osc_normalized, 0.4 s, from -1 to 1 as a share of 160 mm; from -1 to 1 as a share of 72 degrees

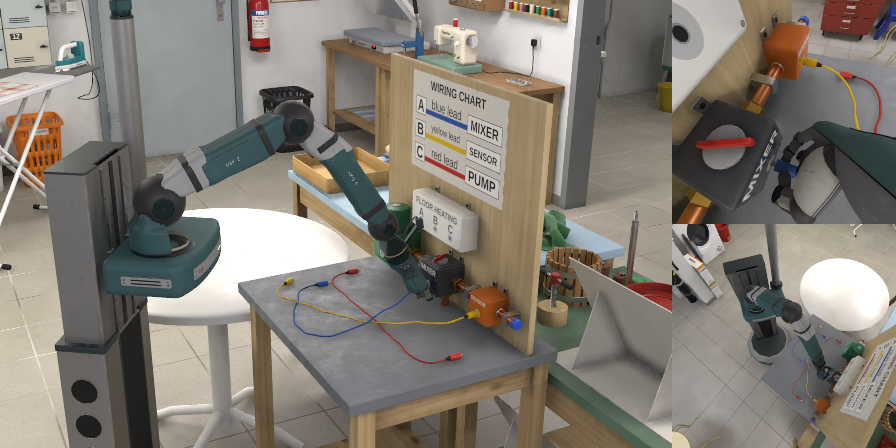R 614 346 881, 11 74 -66, 48 -63 -61, 1, tips 15 37 104, 21 59 107, 6 45 63. Base. Camera 738 -1738 1857, -15 92 -36, 99 16 -1

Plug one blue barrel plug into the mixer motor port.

[0.034, 0.034, 0.005, 0.000, 0.000, 0.000, 1.00, 0.008, 0.023, -0.014, 0.003, -0.015, -0.014, 0.000, 0.000, 0.000, 0.000, 0.000, 0.000]
